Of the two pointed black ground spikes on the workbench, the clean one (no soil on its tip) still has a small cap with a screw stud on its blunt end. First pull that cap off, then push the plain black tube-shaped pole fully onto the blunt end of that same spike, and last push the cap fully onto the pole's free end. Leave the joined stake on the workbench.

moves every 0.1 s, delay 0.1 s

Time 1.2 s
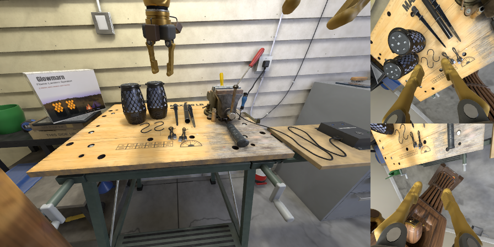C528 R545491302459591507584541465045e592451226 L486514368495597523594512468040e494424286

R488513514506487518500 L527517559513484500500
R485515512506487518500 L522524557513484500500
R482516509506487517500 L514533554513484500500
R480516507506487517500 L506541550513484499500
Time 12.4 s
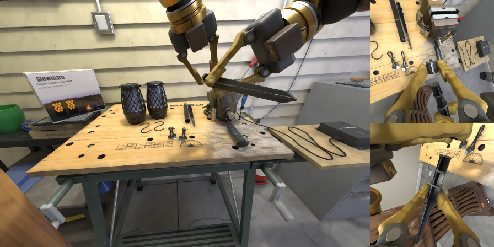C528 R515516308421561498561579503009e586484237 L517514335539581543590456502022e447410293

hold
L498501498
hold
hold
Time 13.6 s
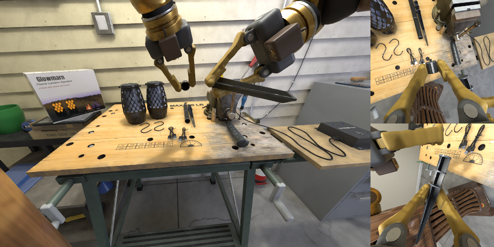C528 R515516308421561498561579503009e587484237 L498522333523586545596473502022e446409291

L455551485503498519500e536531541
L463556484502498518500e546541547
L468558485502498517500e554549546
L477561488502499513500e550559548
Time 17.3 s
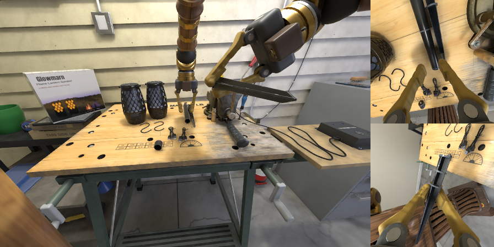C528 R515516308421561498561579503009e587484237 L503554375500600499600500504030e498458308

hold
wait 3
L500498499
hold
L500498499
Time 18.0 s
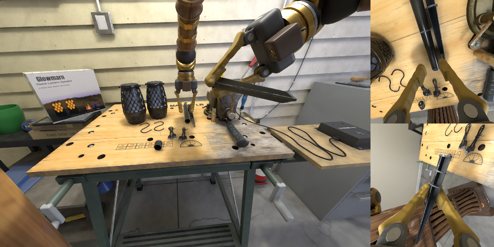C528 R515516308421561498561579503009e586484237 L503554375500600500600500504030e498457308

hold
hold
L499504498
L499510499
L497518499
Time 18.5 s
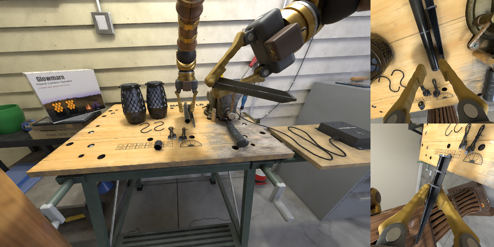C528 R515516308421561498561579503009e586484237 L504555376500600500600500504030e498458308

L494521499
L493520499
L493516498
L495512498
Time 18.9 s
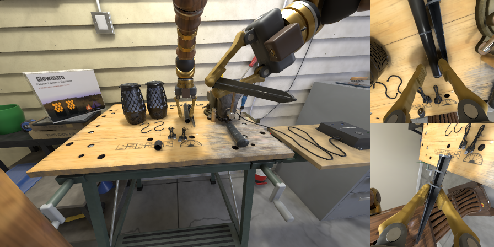C528 R515516308421561498561579503009e587484237 L502562376500600499600500504030e497463310

L497508498501500500500
L498505498
hold
L499503497500500500471
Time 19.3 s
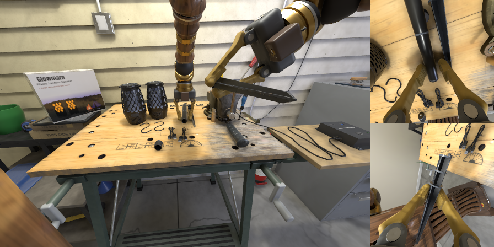C528 R515516308421561498561579503009e587484237 L502564376500600500600500504029e497464311

L499500498
hold
hold
hold
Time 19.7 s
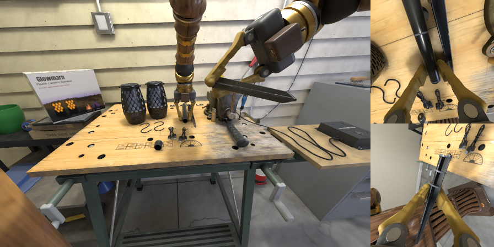C528 R515516308421561498561579503009e586484237 L502564376500600500600500504021e497464311

hold
hold
L499489498
L499478498
L500459497
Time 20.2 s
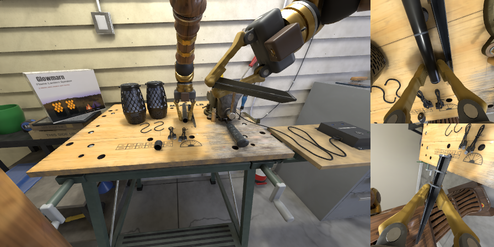C528 R515516308421561498561579502009e586484237 L502562376500600500600500504021e497462310

L500445494500500499500e502482493
L503435489499499495500
L506432483499498489500
L509433476498497484500
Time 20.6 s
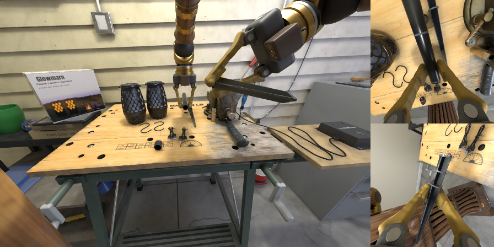C528 R515516308421561498561579503009e586484237 L503540372507600500600493505021e497448305

L511435470498497482500
L514442461498497481500e486459480
L519451453498497480500e488462476
L523465444498497480500e490467474
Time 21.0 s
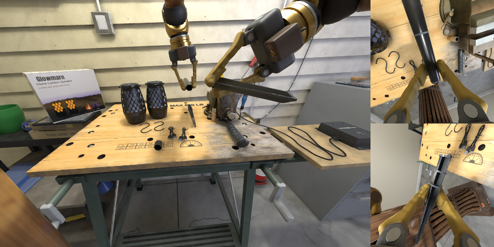C528 R515516308421561498561579503009e586484237 L508523362525597499596475509021e491429295

L525477439498498481500e490472476
L522487441498498485500e494481478
L516493447498499490500
L510496460
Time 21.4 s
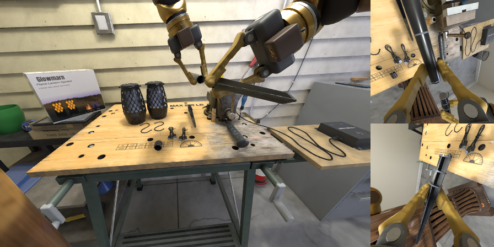C528 R515516308421561498561579503009e586484237 L515517343543590499590458512021e486417283

L505497472
L501498484
hold
hold
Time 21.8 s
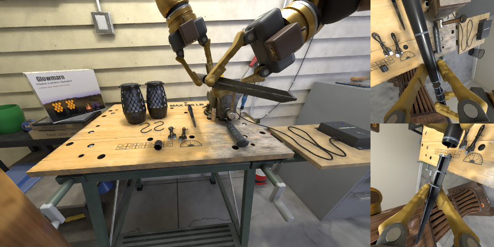C528 R515515308421561498561579503009e586484237 L517516336544590498589457512021e486414279

hold
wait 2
L499500498499499500500
L499501496496498499500
L498502493493497499500
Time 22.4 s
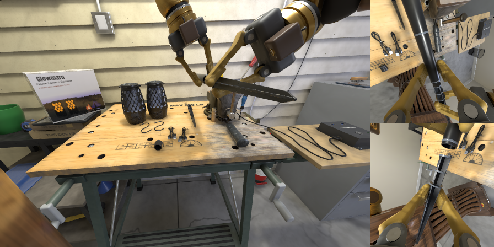C528 R515515308421561498561579503009e587484237 L517517336544590497589457513021e486414279

L497503492490496499500
L497503492490496499500
L498502493492497499500
L499501493
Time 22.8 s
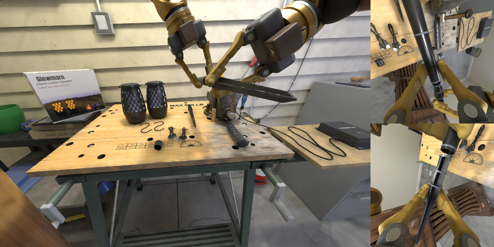C528 R515515308421561498561579503009e587484237 L516518334545589490588458521021e485415282

L499500493
L500498494
L500497496500500500500
L500496497
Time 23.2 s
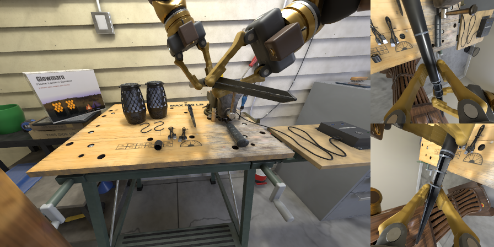C528 R515515308421561498561579503009e587484237 L516518332546588488588458523021e485415282

L500496497501500500500
L501495492507502501500e505502498
L502494488513505501500e500495490
L502495486512505501500e499496492
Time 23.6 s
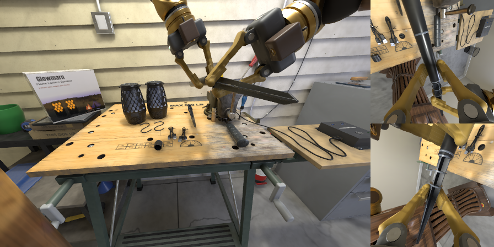C528 R515516307421561498561579503009e587484237 L517517332545589491588458521021e484413278

L501498488e502501499
L499501490502502500500e507506506
Le509508508
hold
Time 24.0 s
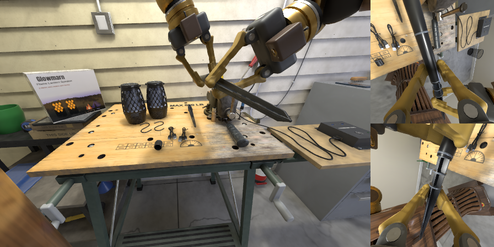C528 R515516306421561497561579503009e587484237 L517516330544590498589456514021e482411276

hold
hold
hold
L499500489
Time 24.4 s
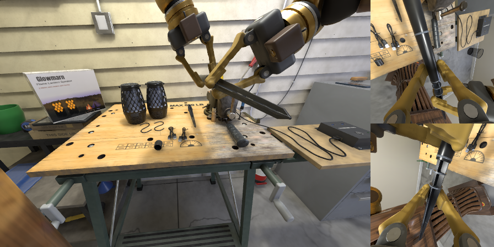C528 R514516307421561497561579502009e587484237 L517516330544590498589456514021e482411276

L500500483
L500500478
L501500476499501500500
L501500477
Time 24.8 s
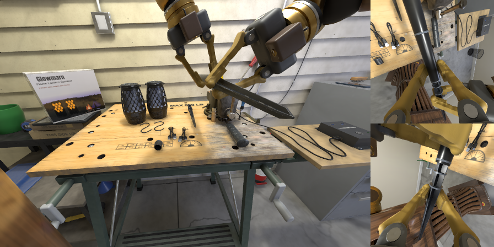C528 R514516306421561496561579502009e587484237 L517516327544590500589456514021e482410273

L501500480
hold
L500501487
R500499506
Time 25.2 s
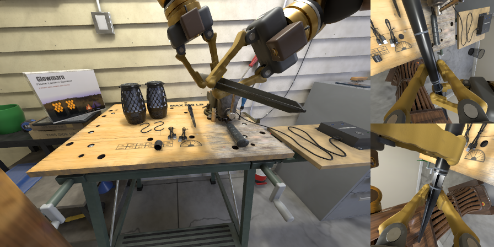C528 R515516306421561496561579502008e587484236 L518515325544590500589456513021e482409271

hold
hold
L500501487
L500501485
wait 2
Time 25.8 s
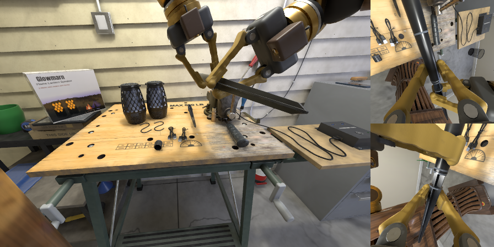C528 R515516305421561496561579502008e587484236 L517515325544590500589456513021e482409271

hold
hold
L500501486495501500500
L500501486494500500500
L500501487497501500500e505506512
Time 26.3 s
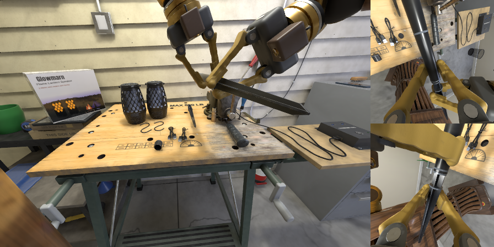C528 R515516305421561496561579502008e587484236 L517515324544590500589457514021e482409271

L501500487501503500500e499503512
L501500487500503500500e498503512
L500500487497502499500e503506513
L500501487e508509513
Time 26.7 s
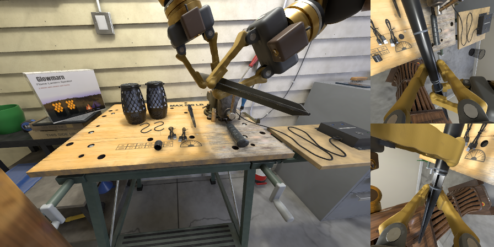C528 R515516305421561497561579503008e588484236 L518515324544590501589457512021e479408272

Le511509511
hold
hold
L500500497
L500500505497501500520
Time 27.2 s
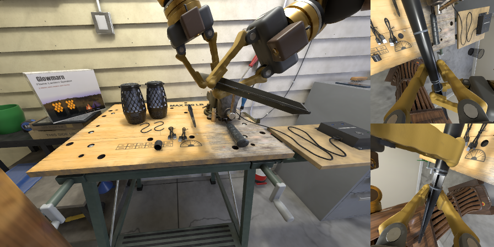C528 R515516305421561496561579503008e587484236 L518515324544590500589456513020e478408273

L499499507
hold
hold
L498498499
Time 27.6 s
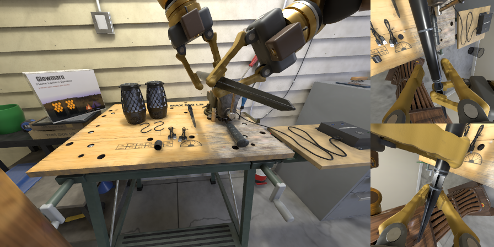C528 R515516308421561498561579502008e586484237 L518515326544590498589457513041e479409274

L495492499
L490485499
L477480499500500503500
L463482498500501506500
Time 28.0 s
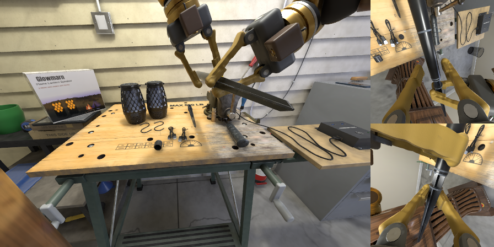C528 R515516308421561498561579502008e586484237 L516513326544590497589457514041e477407272

L451497497501502510500
L445514497502503513497
L445531496502503516500e519515521
L450541498502503517500e526522528
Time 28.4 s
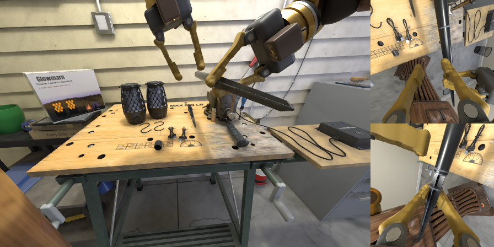C528 R515516308421561498561579502008e587484237 L501512326534594498594466511038e476406271

L459550499502503518500e532529535
L466556500502503517500e534535540
L472559501502503517500
L476560500502503516500
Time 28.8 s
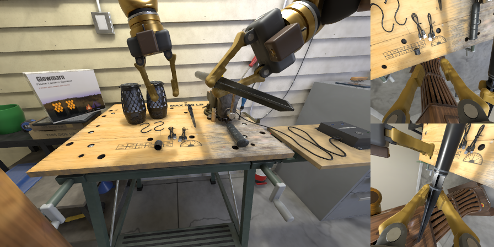C528 R515516308421561498561579502008e587484237 L487532326513599499599488507038e483414281

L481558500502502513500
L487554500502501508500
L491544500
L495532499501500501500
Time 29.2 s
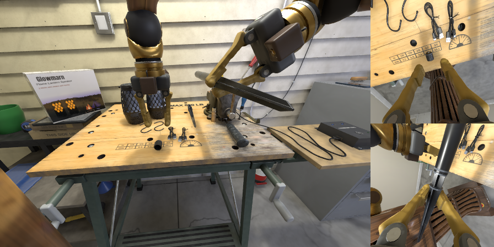C528 R515516308421561498561579502008e587484237 L482548327501600500600499504038e486424295

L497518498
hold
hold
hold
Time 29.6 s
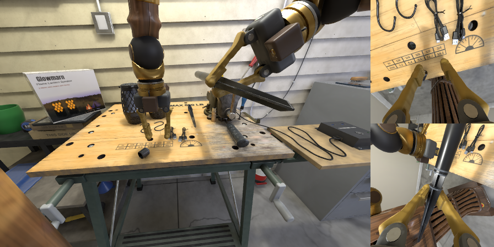C528 R515516308421561498561579502008e586484237 L482555326500600500600500504038e484427300

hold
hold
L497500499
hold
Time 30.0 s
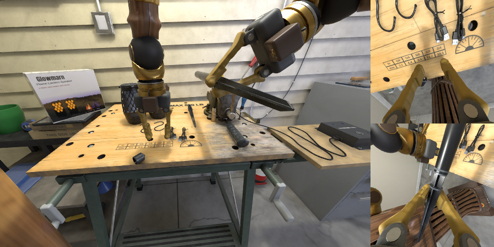C528 R515516308421561498561579502008e586484237 L482555326500600500600500504038e484427299

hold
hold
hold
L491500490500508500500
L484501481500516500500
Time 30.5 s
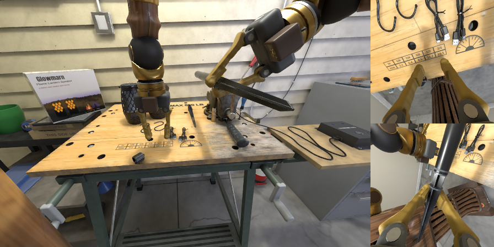C528 R515516308421561498561579502008e586484237 L481555326500600500600500503038e483427300

L478501474500522500500
L477502472500524500500
L477501472500525500500
L478501472500527500500
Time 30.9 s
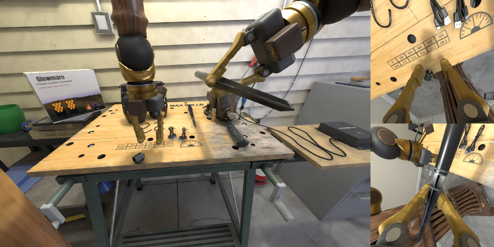C528 R515516308421561498561579502008e587484237 L476555319500600500598500480038e468424306

L484501480500535500500
L490501488501541501500
L496504496500533501500
L498508498500519501500
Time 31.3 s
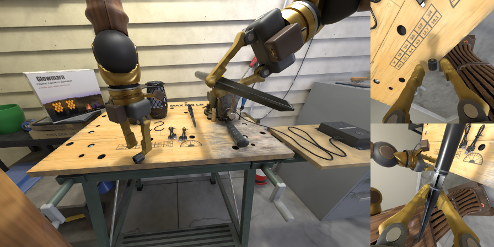C528 R515516308421561498561579502008e587484237 L471555313501600501582500442038e462424308

L498513499
L497516499
L497517499
L498516499
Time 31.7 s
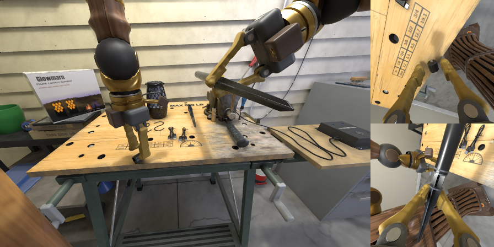C528 R515516308421561498561579502008e587484237 L471560313500600500575500434038e462429312

L498513499
L498510499
hold
hold
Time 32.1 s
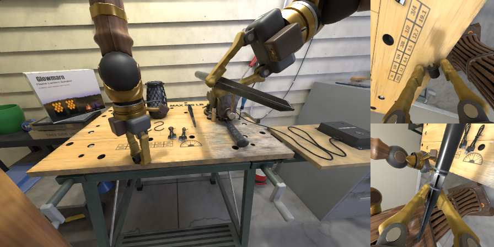C528 R515516308421561498561579502008e587484237 L471564313500600500575500434038e461433315

hold
L498500498500500500463
hold
hold
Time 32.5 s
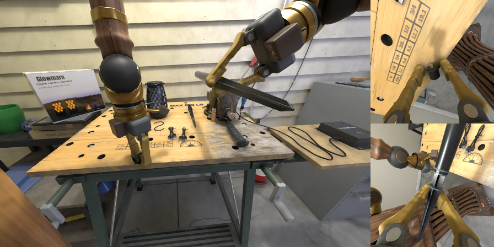C528 R515516308421561498561579502008e586484237 L471564313500600500575500434024e461434316

hold
hold
hold
hold
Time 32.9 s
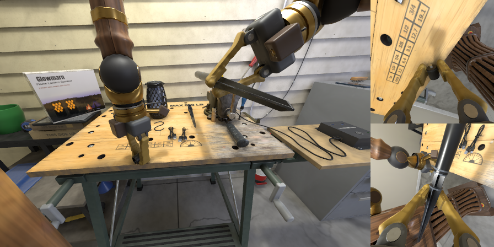C528 R515516308421561498561579502008e586484237 L471564313500600500575500434022e461434316

hold
L498491499
L498480500
L500463503
L503450507500498500500
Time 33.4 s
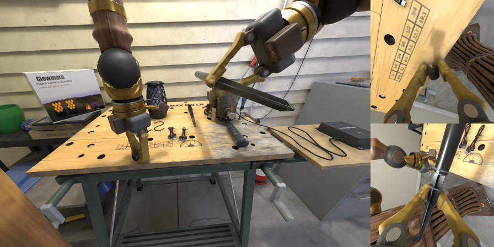C528 R515516308421561498561579502008e587484237 L472557314501600500575500434022e462428311

L510445518499493499500e552463441
L517447529499488498500
L523452539499484497500
L526456543499483497500
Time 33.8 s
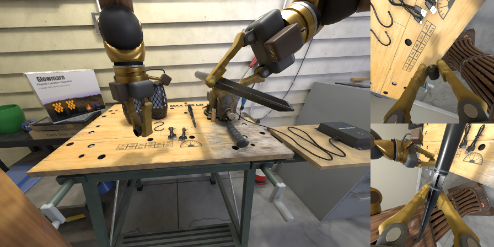C528 R515516308421561498561579502008e586484237 L476542322502600499582498443022e474415292

L526458545498483497500
L526460545498483496500
L526463548498483496500
L525467551498483496500
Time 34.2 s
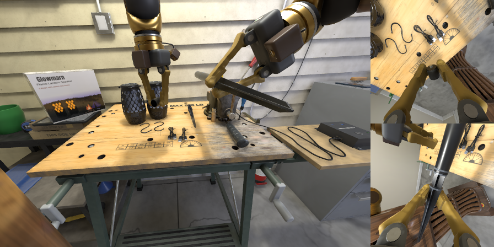C528 R515516308421561498561579502008e586484237 L485528337506600498592493461022e484416285

L523473555498483496500e518530526
L521479557498483496500
L519486560499483496500
L518490562499483496500
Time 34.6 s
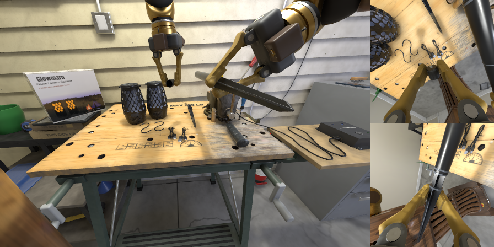C528 R515516308421561498561579502008e587484237 L493520357511599496597489479022e487423292

L516493563499483496500
L517495562499483496500
L520496558499483496500
L526497550499485496500
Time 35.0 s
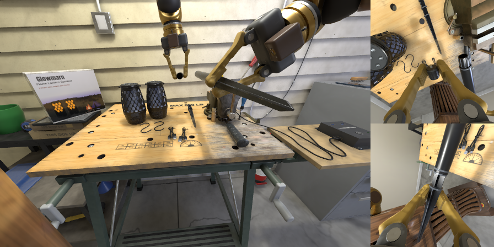C528 R515516308421561498561579502008e587484237 L500518378515599496599485499022e485435306

L534498529500490497500
L537499508
L530499491501498499500
L518498486
